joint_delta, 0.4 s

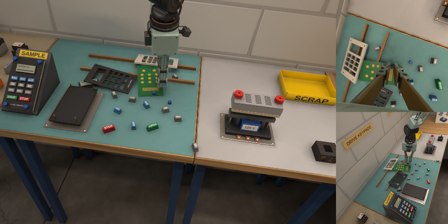R joints 28 42 103 7 29 43, 756 -364 55, 12 0 -99, -97 -23 -12, 12. Torso joints 146. Camera -35 -448 669, 71 5 -70, 13 -99 6

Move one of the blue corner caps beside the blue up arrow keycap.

R493443610460482540496
